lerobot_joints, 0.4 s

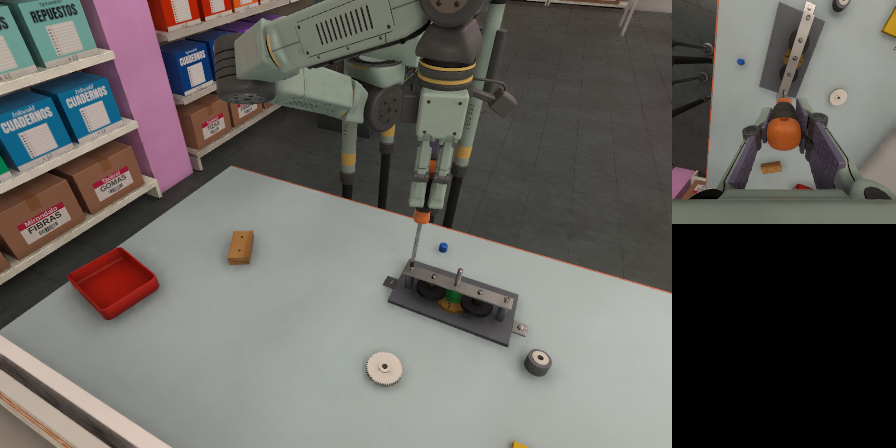R joints 15 112 -63 100 -62 111 -20, 550 280 213, 0 1 -100, 90 43 0, 30. Torso joints 598. Base. Camera 1002 440 520, -64 -45 -63, -57 82 0
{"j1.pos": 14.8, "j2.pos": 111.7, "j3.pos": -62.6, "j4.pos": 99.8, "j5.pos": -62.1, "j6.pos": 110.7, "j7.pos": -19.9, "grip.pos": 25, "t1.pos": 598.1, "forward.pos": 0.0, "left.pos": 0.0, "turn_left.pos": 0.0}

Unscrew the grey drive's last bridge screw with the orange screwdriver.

{"j1.pos": 14.7, "j2.pos": 111.4, "j3.pos": -62.5, "j4.pos": 99.7, "j5.pos": -61.9, "j6.pos": 111.2, "j7.pos": -76.5, "grip.pos": 0, "t1.pos": 597.1, "forward.pos": -0.1, "left.pos": 0.0, "turn_left.pos": 0.0}
